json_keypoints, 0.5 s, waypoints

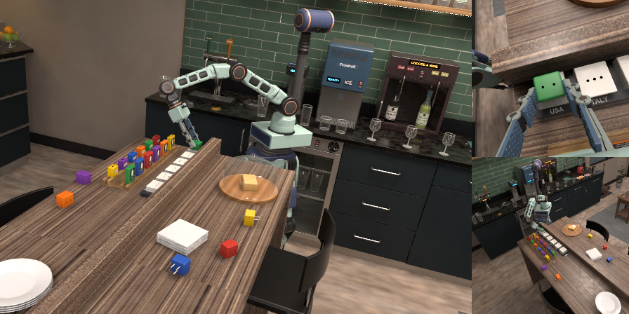R 93 -545 77, 39 40 -83, 73 -69 1, 47. Base. Camera 1878 -1364 842, -79 47 -39, 46 88 12
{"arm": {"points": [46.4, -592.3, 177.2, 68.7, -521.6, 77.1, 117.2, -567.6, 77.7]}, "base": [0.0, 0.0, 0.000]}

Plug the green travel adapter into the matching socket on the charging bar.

{"arm": {"points": [46.6, -592.1, 180.7, 64.2, -515.8, 81.1, 123.0, -571.6, 81.8]}}
